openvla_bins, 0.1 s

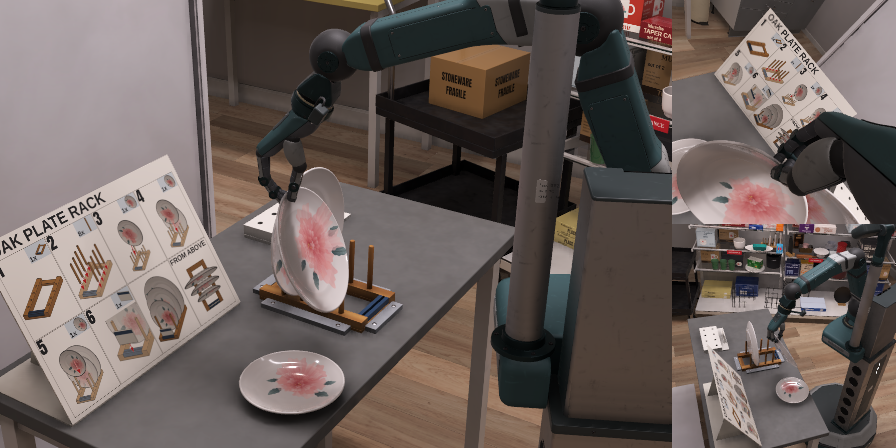R -70 -46 1519, 20 91 36, -92 5 38, 0, tips 16 47 122, 22 60 124, 6 61 123. Base. Camera 939, 0 -89 -45

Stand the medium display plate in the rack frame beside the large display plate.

135 116 139 138 121 149 0 128 128 128 128 128 128 128 128 128 128 128 128
